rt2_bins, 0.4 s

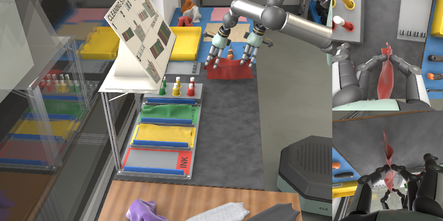R 515 81 135, 34 14 -93, -16 98 9, 0, tips 0 -3 143, 23 85 142, 0 14 147, -23 88 141. L 692 118 141, 40 2 -91, 18 -98 6, 1, tips 0 12 144, 23 -86 141, 0 -7 145, -23 -87 141. Base. Camera 302 1888 1097, 29 -76 -58, -95 -31 -7

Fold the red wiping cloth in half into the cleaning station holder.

0 130 115 133 139 120 128 255 128 128 128 128 128 128 128 128 128 128 128 128 130 115 136 122 110 130 255 128 128 128 128 128 128 128 128 128 128 128 128 128 128 128
